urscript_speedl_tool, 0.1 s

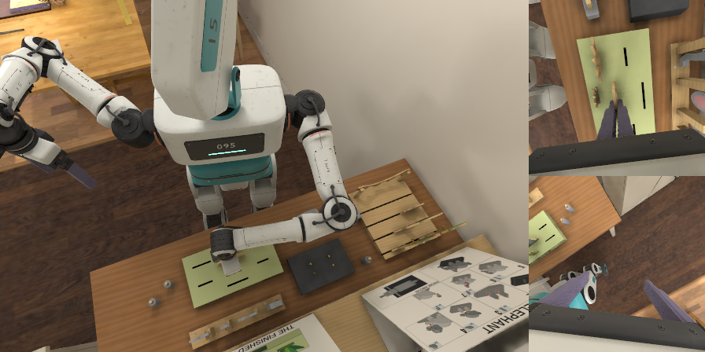R -520 688 336, 0 100 0, -94 0 34, 128. L -89 954 156, -1 100 0, 37 0 -93, 5. Base. Camera 1008, 2 90 44, 100 -3 0

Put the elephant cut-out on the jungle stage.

speedl(in_tool([0.000, 0.000, 0.000, 0.00, 0.00, 0.00]), a=5) # right
rq_move(0) # right
speedl(in_tool([0.000, -0.004, 0.009, 0.00, 0.00, 0.00]), a=5) # left
rq_move(253) # left
set_base([0.000, 0.000, 0.00])
